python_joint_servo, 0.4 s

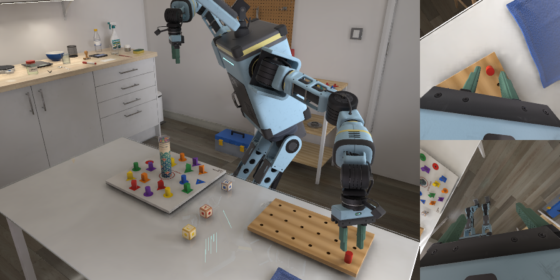R joints 1 136 44 122 -47 79 -127, 361 -237 425, 0 0 -100, 0 -100 0, 110. L joints 131 121 -122 58 84 -59 29, 36 866 78, 3 23 -97, 100 -5 2, 42. Torso joints 446. Base. Camera 615 1527 778, -21 -88 -42, -97 24 -1
right.servo_j([0.020, 2.367, 0.763, 2.127, -0.820, 1.380, -2.210])
right.gripper.move(0.110)
left.servo_j([2.291, 2.119, -2.130, 1.012, 1.461, -1.035, 0.505])
left.gripper.move(0.042)
torso.move(0.446)
base.move(0.000, 0.000, 0.000)

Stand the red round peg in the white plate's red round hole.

left.servo_j([2.375, 2.102, -2.241, 0.952, 1.471, -0.986, 0.487])
